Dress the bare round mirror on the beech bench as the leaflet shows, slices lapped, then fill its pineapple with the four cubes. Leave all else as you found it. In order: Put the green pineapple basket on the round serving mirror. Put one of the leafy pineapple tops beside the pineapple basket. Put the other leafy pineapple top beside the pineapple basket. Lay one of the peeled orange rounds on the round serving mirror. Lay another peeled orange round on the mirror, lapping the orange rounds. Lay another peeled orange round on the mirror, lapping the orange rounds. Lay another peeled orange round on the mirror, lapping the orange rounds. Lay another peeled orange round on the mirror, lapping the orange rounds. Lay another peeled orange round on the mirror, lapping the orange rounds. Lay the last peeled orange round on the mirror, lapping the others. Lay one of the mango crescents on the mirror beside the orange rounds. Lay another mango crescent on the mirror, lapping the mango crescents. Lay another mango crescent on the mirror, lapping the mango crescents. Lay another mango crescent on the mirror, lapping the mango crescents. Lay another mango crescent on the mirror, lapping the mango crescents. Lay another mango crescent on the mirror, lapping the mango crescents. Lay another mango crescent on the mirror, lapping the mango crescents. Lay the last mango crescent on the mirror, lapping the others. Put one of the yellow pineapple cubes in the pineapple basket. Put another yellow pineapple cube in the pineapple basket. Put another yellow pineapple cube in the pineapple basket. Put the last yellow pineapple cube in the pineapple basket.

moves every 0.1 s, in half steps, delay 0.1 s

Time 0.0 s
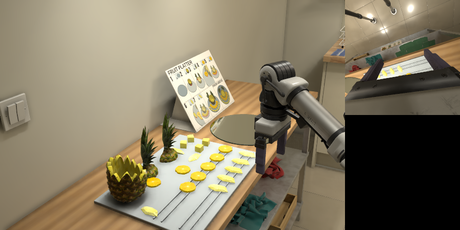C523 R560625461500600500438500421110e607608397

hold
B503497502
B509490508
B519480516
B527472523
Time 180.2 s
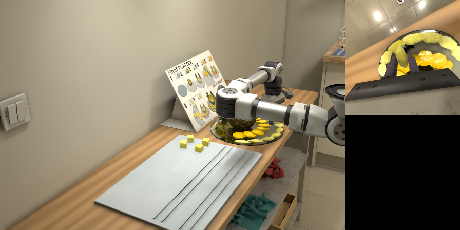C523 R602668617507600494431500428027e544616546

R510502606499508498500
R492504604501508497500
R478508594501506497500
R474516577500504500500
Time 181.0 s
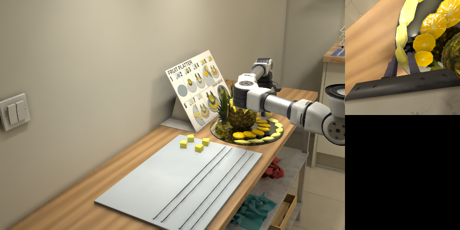C523 R600675649508599491425500434027e562618571

R497514499
R499506498500500500510
R500502500500500500505
R500500500
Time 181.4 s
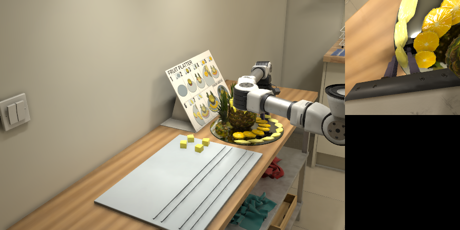C523 R600677650508599491425500434027e562620571

hold
hold
hold
hold
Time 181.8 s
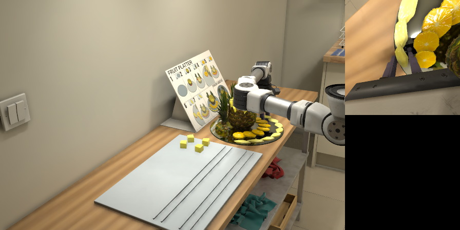C523 R600677650508599491425500434032e562620571

hold
R500482500
R499464496500498500500
R501454476499490498500
R500456450499480498500
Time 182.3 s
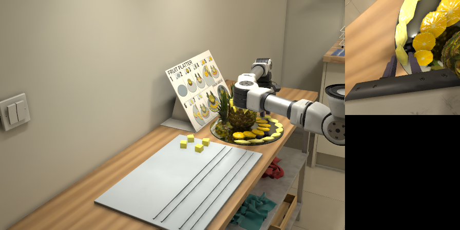C523 R600673649508599491426500433032e562618571

R501466421498468497500
R500476402498460497500
R499486393497454495500
R493492392497450495500
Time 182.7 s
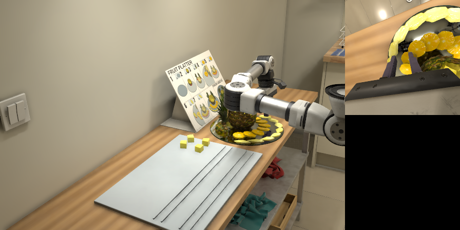C523 R600666632512599493444501417032e552615560

R477496396496446493500e444510393
R458496403497440492500e450514387
R438494414497436492500
R424492425497434492500
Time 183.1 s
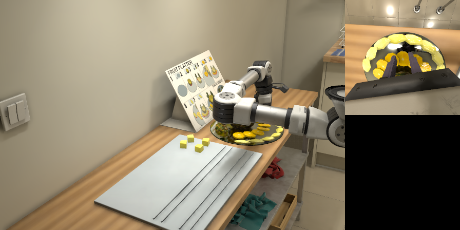C523 R594665612519598498480501402032e540617538

R414496435499434491500
R406494444500436493500
R400494453500436493500
R400494461501438494500
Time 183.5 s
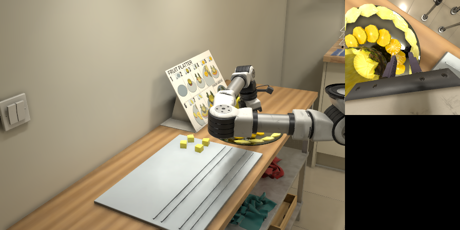C523 R576664599523597507527501404032e534618513

R396494465503440493500
R394494467504440495500
R393494468504440495500
R393496468504440495500
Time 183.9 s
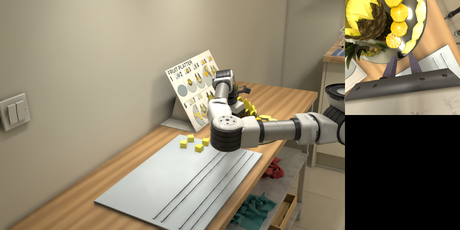C523 R554662592522596519565500424032e535619494

R395498468505440497500
R398502469503444498500
R413508473504452499500
R434512479504464499500
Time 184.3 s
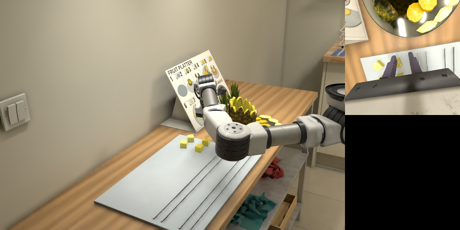C523 R533662586515595529590500457032e537619482

R463510488503480501500
R486504497500492500500
hold
hold
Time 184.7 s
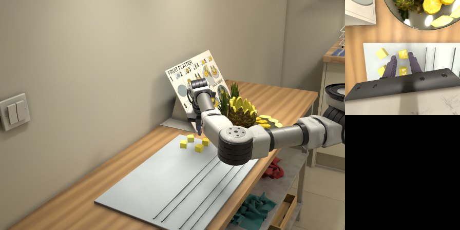C523 R526664584511594532595500469032e539620478

hold
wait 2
R499518496500498500500
R500538493
R500546493500498500500
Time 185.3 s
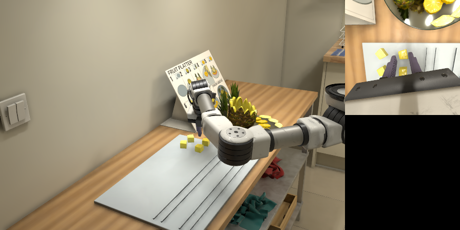C523 R526666583510594532595500470032e539621478

R501540497
R500522500
R500508500
hold
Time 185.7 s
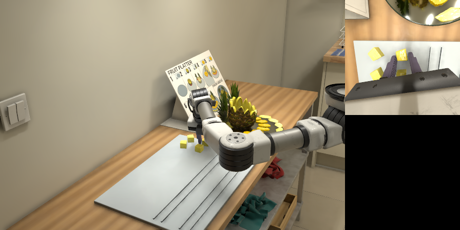C523 R526673583510594532595500470032e539624477

R500500500500500500497
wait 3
R500500500500500500497
hold
R500500500500500500497
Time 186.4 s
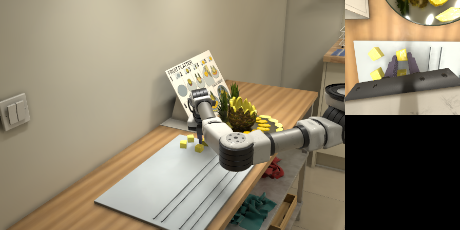C523 R526673583510594532595500470026e539624477

hold
R500492500
R500478500
R500464500
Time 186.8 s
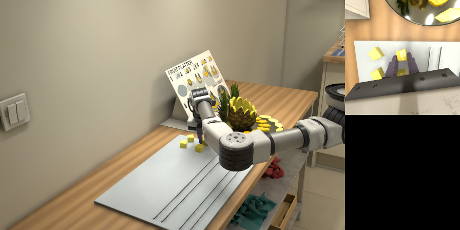C523 R526672583510594533595500470025e539624477

R500456500
R500464500
R500480500
hold
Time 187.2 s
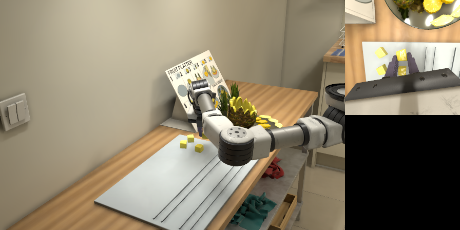C523 R526664583510594532595500470025e539620477

hold
hold
R517488511500484500500
R534474523500470500500
R552464535501456502500
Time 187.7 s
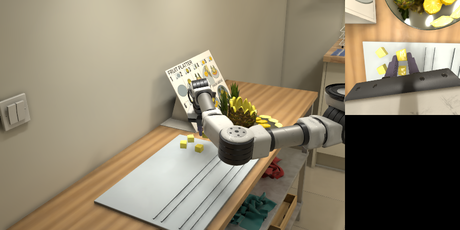C523 R527663584509594533597500474025e539619477

R564462542501446502500
R574460547501438502500
R578456549502434499500
R582456552502430499500
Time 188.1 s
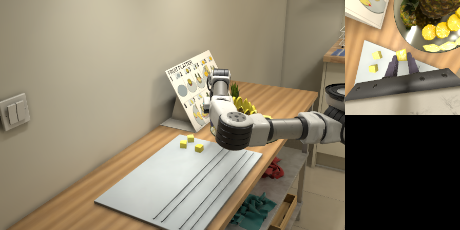C523 R540656591496594534600501510025e538609483

R582458552502428499500e500428595
R583458553502428499500
R582460552502430499500e515432614
R580464553500430500500e515462629
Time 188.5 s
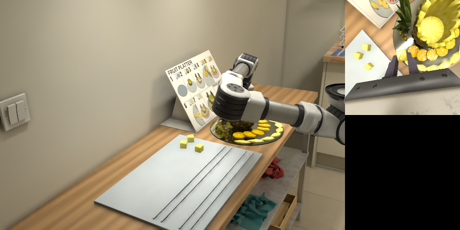C523 R556647602481594528583500556025e538594501

R575472556500428500500e521476634
R559488569502430499500e533478634
R536504577501438502500e541482624
R496526577500458500500
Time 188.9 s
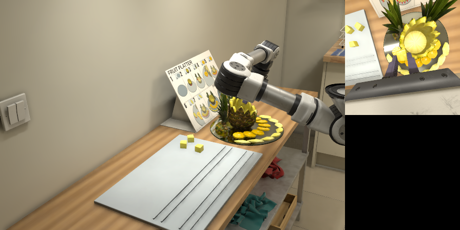C523 R571642614470594515546500589025e543586527

R461544569500480500500
R456564546502494499500
R473574525
R489572509
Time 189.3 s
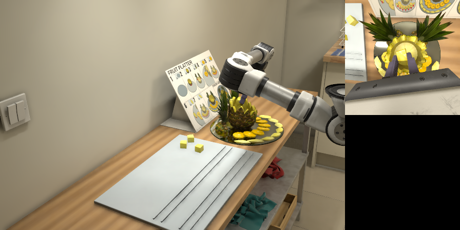C523 R567650627467594508527501596025e547590542

R497560502501500502500
R499544498
R500530500
R500516500
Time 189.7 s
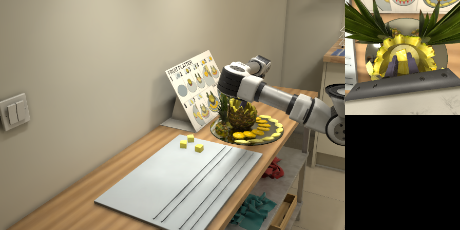C523 R566662628467594509526500596025e546596544

R500506500500500500505
hold
hold
hold
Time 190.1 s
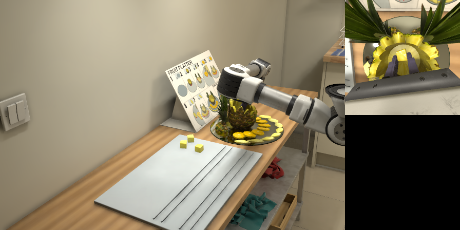C523 R566664628467594509526500596025e546597544

hold
hold
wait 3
R500478500
R500456500
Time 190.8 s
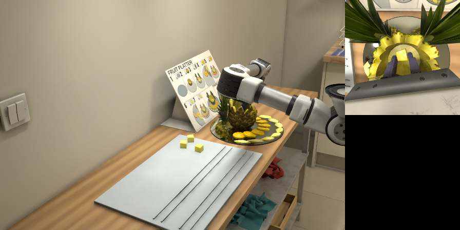C523 R566664628467594509526500596030e546597544

R500434500
R499426496
R493416486499508498500
R483418470498518497503
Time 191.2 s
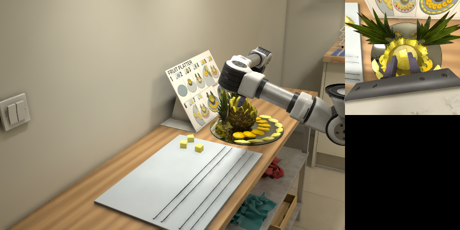C523 R566650628467594509527500596030e547591542

R468442444498530494500
R457474420498542494500
R450504409496548493500
R448520407494550494500
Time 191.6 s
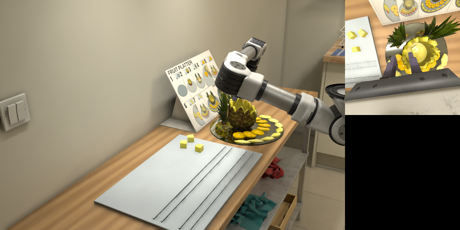C523 R559640615473595516549500587032e543587526

R446530411494550494500e475552382
R441532414494552494500
R432534422493552493500
R425534430492554496500
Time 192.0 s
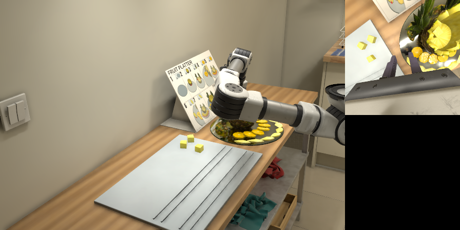C523 R547646597484597520577500564033e537597502

R417536440492554496500
R410536451491552497500
R405534464491550497500
R400532475492550498500
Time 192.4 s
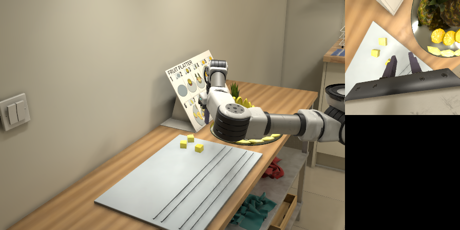C523 R530653586494598519595500531033e537607487

R400534482493548500500
R405534486493546500500
R423536488493538500500
R441534491496528501500
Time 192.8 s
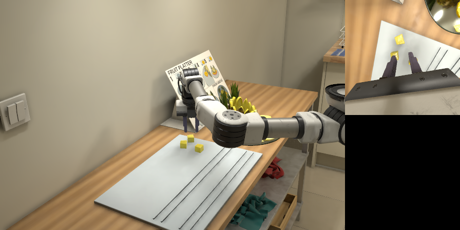C523 R510660583501599515600499498033e536612488

R469522496
R489508498
hold
hold
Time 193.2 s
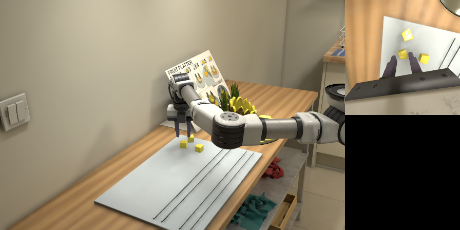C523 R504664582502599514599500489033e536615491

hold
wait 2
R498520501
R498538501
R498546501
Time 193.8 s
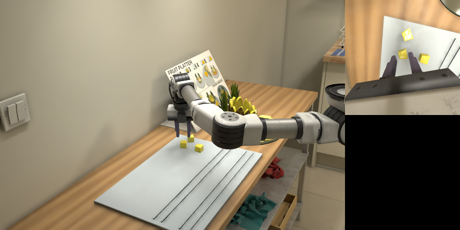C523 R504665582501599514599500490033e536615491

R500538500
R500522500
hold
hold
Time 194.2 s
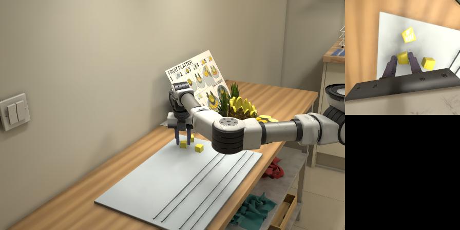C523 R504672582502599514599500490033e536619490

R500500500500500500497
hold
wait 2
R502500499500500500497
hold
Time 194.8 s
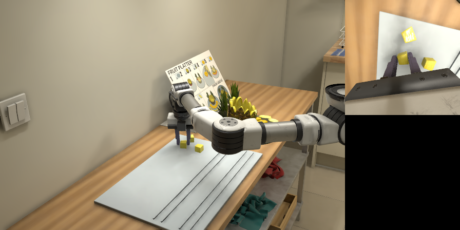C523 R504672582501599514599500490030e536619490

R500500500500500500497
hold
R500498500
R500486500
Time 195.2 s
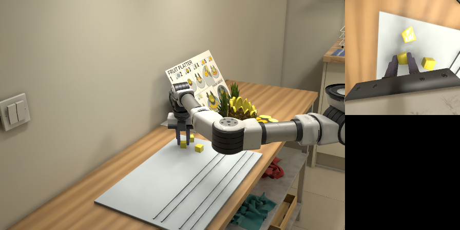C523 R504672582501599514599500490025e536619490

R500470500500500500497
R500458500
R500458500
R500472500
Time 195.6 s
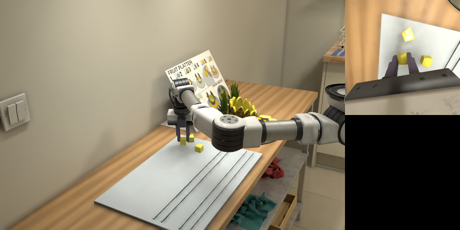C523 R504667582501599514599500490024e536616490

hold
hold
hold
R511482505500494500500
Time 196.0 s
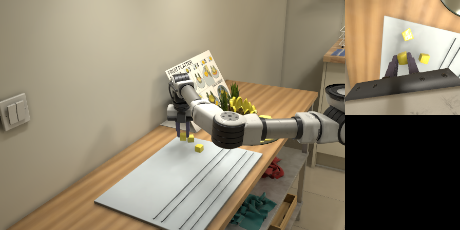C523 R504664582502599514599500490024e536614491

R525462512500486500500e501486502
R546454522500476500500
R563460530500468500500
R579464539500458500500
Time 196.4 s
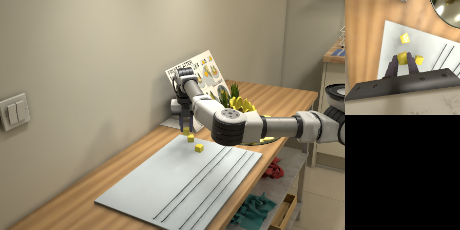C523 R509658584500599514600500499024e536612491

R589466544500452500500
R593470547500450500500
R595474546500448500500
R596476547500446500500
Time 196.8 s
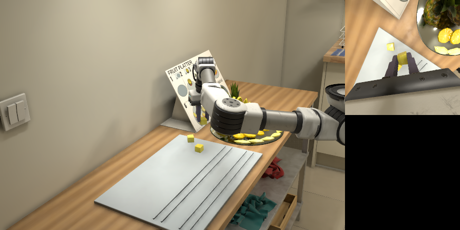C523 R526651592496599513595500531024e536605496

R597476549500446500500
R595476550502448499500
R593476551503448501500
R591476555502446499500
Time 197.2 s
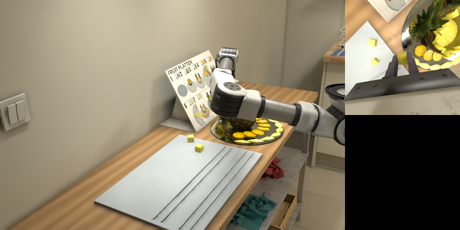C523 R546646602491599510577500564024e537596508

R588476562500446500500e522466591
R579478573500448500500
R569488579500450500500
R550518572502460499500
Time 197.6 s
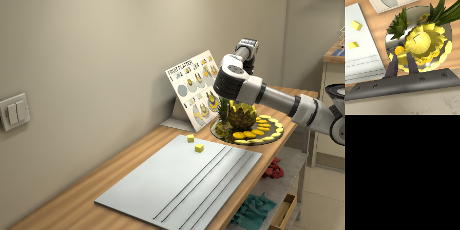C523 R564642614488599506548501588024e542589526

R533554557502470499500
R515576533500482500500
R505580516
R501570504
